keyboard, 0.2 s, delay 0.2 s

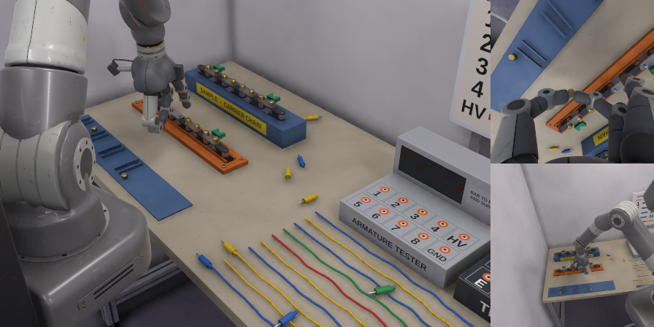R -208 682 1209, 1 100 6, 20 -6 98, 6, tips 0 -18 158, 30 95 176, 0 12 161, -30 100 174. Camera 1557, -1 55 84, 100 3 0

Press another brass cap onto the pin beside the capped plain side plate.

> d9 f5 w32 e1 x6 ring 0 -2 1
